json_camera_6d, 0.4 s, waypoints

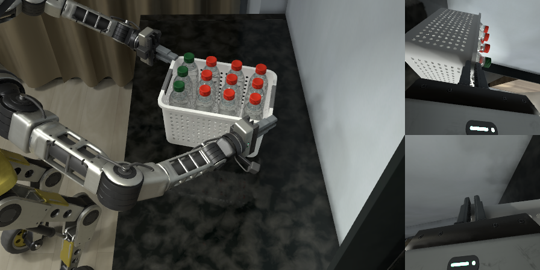R 190 -36 1206, 80 -44 41, -3 65 76, 10. L -90 -237 1361, 82 47 -32, 5 -62 -78, 10. Camera 1869, 1 -63 -78
{"right": {"position": [0.190, -0.036, 1.206], "rotation": [0.600, 0.622, -0.503, -0.030, 0.645, 0.763], "gripper": 0.010}, "left": {"position": [-0.090, -0.237, 1.361], "rotation": [0.567, -0.630, 0.531, 0.048, -0.618, -0.785], "gripper": 0.010}}

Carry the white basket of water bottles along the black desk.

{"right": {"position": [0.186, -0.046, 1.232], "rotation": [0.616, 0.615, -0.492, -0.004, 0.627, 0.779], "gripper": 0.000}, "left": {"position": [-0.090, -0.245, 1.389], "rotation": [0.552, -0.646, 0.528, 0.010, -0.628, -0.778], "gripper": 0.000}}
